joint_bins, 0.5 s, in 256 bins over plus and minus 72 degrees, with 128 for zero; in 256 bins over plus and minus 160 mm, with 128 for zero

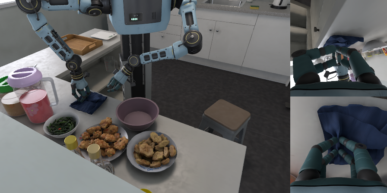R joints -44 107 -28 129 32 -30 25, 184 -380 17, 1 0 -100, 62 79 0, 0, tips 18 -8 131, 19 7 132, -19 6 132, -19 -9 132. L joints 56 -1 -115 96 -155 35 111, 211 -228 62, 1 -70 -71, 96 -20 21, 0, tips 2 0 132, 19 -13 106, -19 -13 105, -19 12 106. Torso joints 793. Camera 1120 -270 678, -77 21 -60, 27 96 -1

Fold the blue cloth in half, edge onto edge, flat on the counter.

140 140 117 136 127 133 136 1 128 128 128 128 128 128 128 128 128 128 128 128 133 129 131 136 132 134 129 0 128 128 128 128 128 128 128 128 128 128 128 128 107
